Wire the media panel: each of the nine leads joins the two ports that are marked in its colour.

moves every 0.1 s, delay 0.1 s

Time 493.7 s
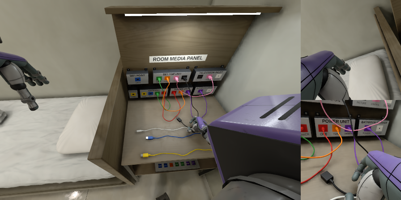C546 R558640328463588530552493585016t517525606i517569608m506543574r490540566e600583228 L419548302500600500545500411096t515512623i521394624m504394625r487393622e385538233 E473546

R487499505496516497500e471527509
R488499505497514498500
R489499504498512498500
R492500503498510498500
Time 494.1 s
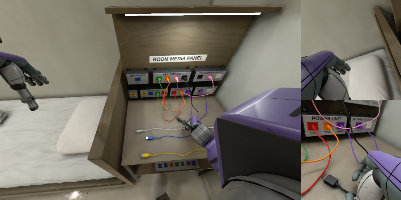C546 R553640331474591533570494571016t517525606i517569608m506543574r490540566e585597232 L419548302500600500545500411096t515512623i521394624m504394625r487393622e385538233 E473546

R494500503498508499500
hold
hold
hold
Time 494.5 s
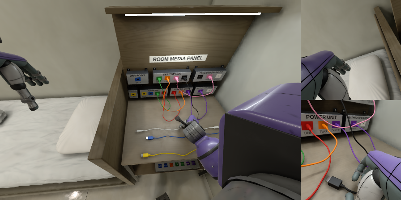C546 R551640332478592533576495564016t517525606i517569608m506543574r490540566e580600233 L419548302500600500545500411096t515512623i521394624m504394625r487393622e385538233 E473546

R500502503503502502500
R500504507507504505500
R499505509509506506500
R500505508508505506500
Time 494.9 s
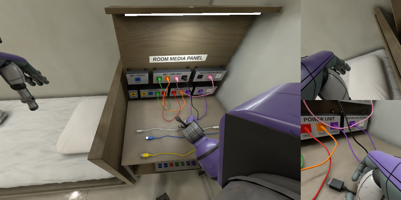C546 R551641334476589539579495561016t517525606i517569608m506543574r490540566e579600232 L419548302500600500545500411096t515512623i521394624m504394625r487393622e385538233 E473546

R498508507505503504500
R497511506
R497510504
R499508502e499501502
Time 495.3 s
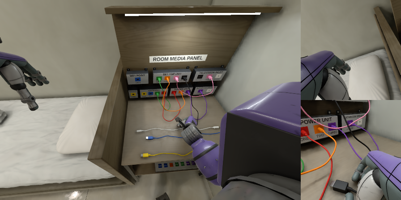C546 R550644337473585545581495558016t517525606i517569608m506543574r490540566e574602231 L419548302500600500545500411096t515512623i521394624m504394625r487393622e385538233 E473546

Re501500501
hold
hold
Rt499502501i500497500
Rt500505501i501495500
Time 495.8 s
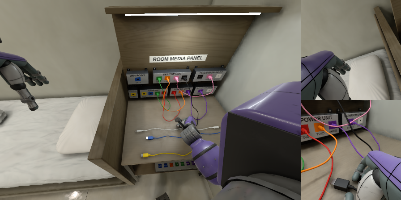C546 R550645337473585545581495558015t518526606i517568608m506543574r490540566e574602232 L419548302500600500545500411096t515512623i521394624m504394625r487393622e385538233 E473546

Ri501495500
Ri501495500
Rt499502500i500495500
Ri500495500
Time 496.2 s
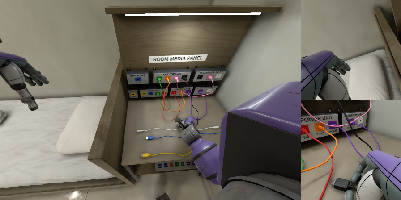C546 R550645337473585545581495558008t519530607i518562608m506543574r490540566e574602232 L419548302500600500545500411096t515512623i521394624m504394625r487393622e385538233 E473546

Rt499502500i501495500
Rt499503500i501495500
Rt499502499i500497498
Rt500507496i501492495m500500497r500501498
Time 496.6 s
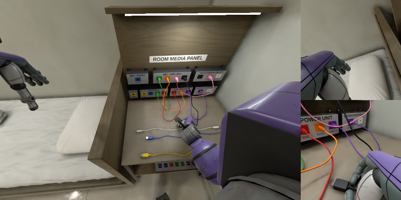C546 R550645337473585546581495558006t518531607i518559609m506543574r490540566e574602232 L419548302500600500545500411096t515512623i521394624m504394625r487393622e385538233 E473546

Rt501513493i503488491r500500497
Rt501513494i503487493m500500497r500500497
Rt501509497i501492497m500500497r500500497
Rt500505499i500495499m500500497r500500497
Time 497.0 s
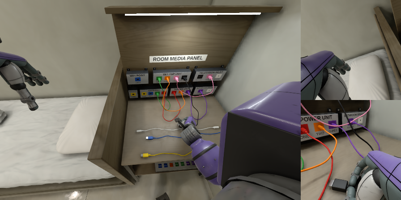C546 R550646337473585545581495558000t518536605i519553606m506543570r490540563e574602232 L419548302500600500545500411096t515512623i521394624m504394625r487393622e385538233 E473546

Ri501496499m500500497r500500497
Rt500505498i500495498m500500497r500500497
Ri500494498m500500497r500501497
Rm500500497r500501497
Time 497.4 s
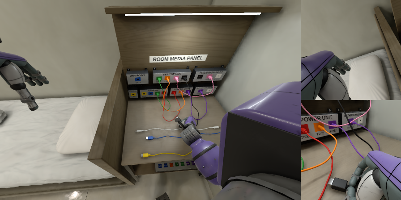C546 R550646337473585545581495558000t518537606i519553607m506544567r490540559e574602232 L419548302500600500545500411096t515512623i521394624m504394625r487393622e385538233 E473546

hold
R500499500t500506497i501494497m500501498r500501498
R502491500m500501498
R506481502501501500500i501495497r500502499
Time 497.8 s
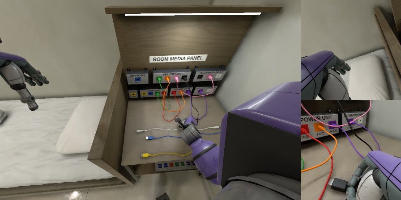C546 R550645337473585545581495558000t518536606i519553608m507544564r490542556e574602232 L419548302500600500545500411096t515512623i521394624m504394625r487393622e385538233 E473546

R517473506501502500500m500501499e515494505
R529470510501504501500t500505498e521491508
R541472513501506502500i501495498
R547475513501508502500
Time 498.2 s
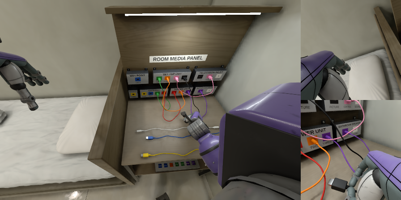C546 R559635340474584547584495555000t518536606i519553608m507545562r490543556e580600234 L419548302500600500545500411096t515512623i521394624m504394625r487393622e385538233 E473546

R547472514501510502500
R542468516500513501500e513495519
R533464523498515501500e507499536
R526461530496517500500t501506497i501494496e501501553
